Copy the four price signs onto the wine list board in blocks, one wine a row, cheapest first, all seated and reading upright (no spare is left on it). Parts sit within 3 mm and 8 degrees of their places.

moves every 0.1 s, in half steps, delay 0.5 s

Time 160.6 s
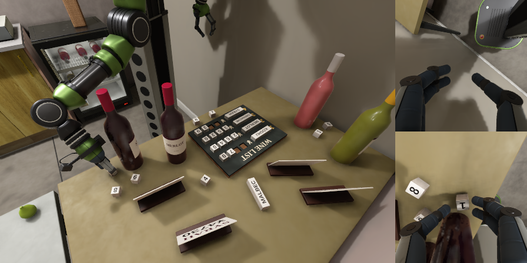C546 R421630333508599511420500559037t500473646i512526647m488526646e444543406 L509585527530595487413533537036t500527645i512474646m488474646e427508551

hold
R500500506
R500506512500502500500
R500520512
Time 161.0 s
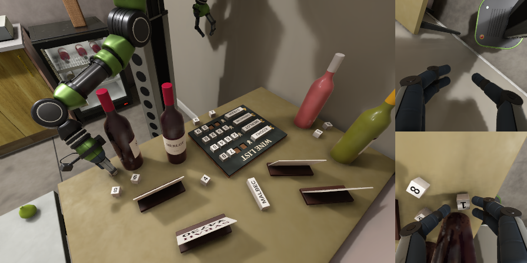C546 R422630333508599511420500559037t500473646i512526647m488526646e444543406 L509585527530595487413533537036t500527645i512474646m488474646e427508551

R500532508
R502526504
hold
R502502500
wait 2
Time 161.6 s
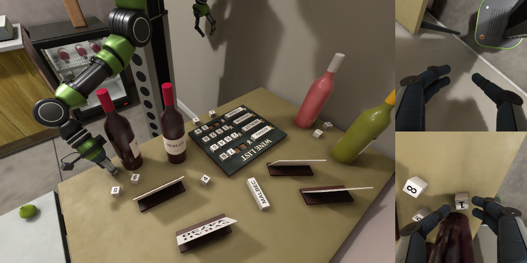C546 R421631334509599511420500560037t500473646i512526647m488526646e444543407 L509585527530595487413533537036t500527645i512474646m488474646e427508551

R500500502t500505500i500495500m500497501
R500502502t500512500i500488500m500489501
Rm500488500
R502498500t500503499i500497499m500497499
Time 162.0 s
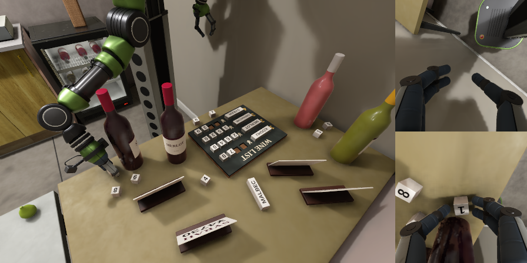C546 R421634334509599511420500560037t500473646i512526647m488526646e443543406 L509584527530595487413533537036t500527645i512474646m488474646e427508551

R500482496500496500500t500505497i500496498m500497498
R498462490498492498500t500510496i500493497m500494497
R495430478498484498500
R499408468498478498500m500493498
R509390456498470498500i500492497
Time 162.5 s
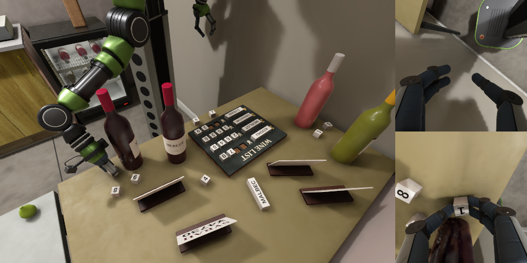C546 R421635334509599511420500560021t500481646i512519647m488519647e443543405 L509585527530595487413533537036t500527645i512474646m488474646e427508551

R522384447500462496500
R544388440500452498500
R564400436500442500500
R590424435500434500500
